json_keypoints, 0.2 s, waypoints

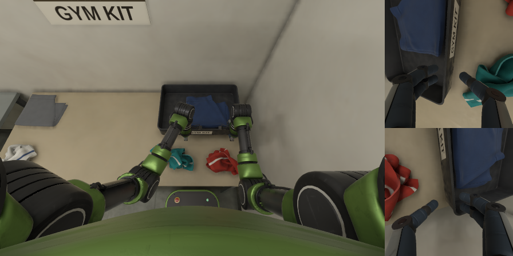R 494 -221 169, 38 -1 -93, 93 -1 38, 40, tips 0 -29 146, 12 28 146, -12 28 146. L 497 34 171, 38 -1 -93, -93 2 -38, 40, tips 0 29 146, 12 -28 146, -12 -28 147. Base. Head 0 64. Camera 88 -1 1029, 44 0 -90, 0 -100 0
{"right": {"points": [448.9, -219.7, 280.4, 466.1, -220.4, 157.9, 521.9, -220.8, 180.5], "thumb": [0.0, -29.2, 145.7], "index": [11.5, 27.9, 146.3], "middle": [-11.5, 28.2, 146.4]}, "left": {"points": [451.3, 34.3, 281.9, 469.0, 34.0, 159.5, 524.3, 33.1, 182.1], "thumb": [0.0, 28.9, 145.5], "index": [11.5, -27.9, 146.4], "middle": [-11.5, -27.9, 146.8]}, "base": [0.0, 0.0, 0.000], "head": [-0.001, 1.117]}

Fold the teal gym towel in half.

{"right": {"points": [451.0, -220.3, 280.5, 468.1, -221.0, 157.9, 523.7, -221.4, 180.4], "thumb": [0.0, -29.5, 145.3], "index": [11.5, 27.8, 146.3], "middle": [-11.5, 29.0, 146.2]}, "left": {"points": [453.6, 34.2, 281.2, 471.2, 33.9, 158.8, 526.3, 33.0, 181.2], "thumb": [0.0, 28.7, 145.5], "index": [11.5, -27.9, 146.3], "middle": [-11.5, -27.8, 146.9]}, "base": [-27.9, -1.7, -0.001]}
